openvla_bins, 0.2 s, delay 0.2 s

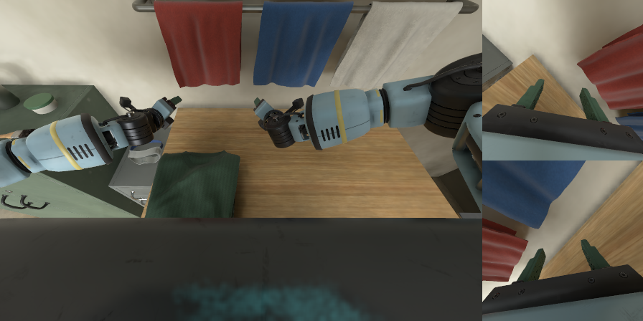R 89 -198 604, -10 -57 82, 76 48 43, 70. L -259 -202 602, 11 -57 81, 75 -49 -44, 70. Base. Head 0 57. Camera 1353, 0 -54 -84

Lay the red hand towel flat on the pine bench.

118 116 129 152 126 112 162 129 116 130 153 130 144 163 128 128 128 128 128
